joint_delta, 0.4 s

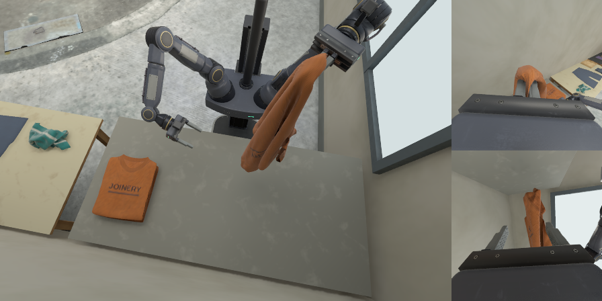R joints 40 25 21 98 47 72 -121, 477 -201 1154, 23 93 -30, -97 24 0, 80. L joints -22 13 11 31 -4 72 -17, 489 134 1656, 78 -57 -24, -59 -81 0, 4. Torso joints 590. Base. Camera 893 -28 2069, -38 -2 -92, -16 99 4

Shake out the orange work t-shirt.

R497497498509509497523500 L493497494510484490512496 B500500500
